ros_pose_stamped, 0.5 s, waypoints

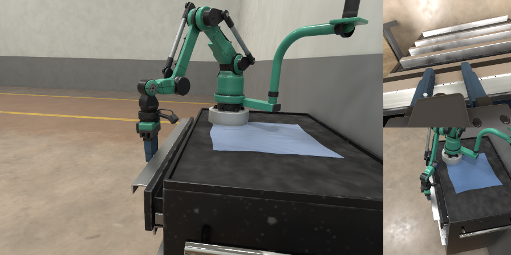R 336 45 71, -3 3 -100, -71 -71 0, 38. Camera 611 577 316, -59 -76 -27, -80 60 3
pose: {position: {x: 0.3357, y: 0.0452, z: 0.0715}, orientation: {x: -0.924, y: 0.382, z: 0.019, w: 0.006}}
gripper: {position: 0.0376}

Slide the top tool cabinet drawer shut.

pose: {position: {x: 0.3075, y: 0.0730, z: 0.0714}, orientation: {x: -0.924, y: 0.382, z: 0.024, w: 0.009}}
gripper: {position: 0.0375}
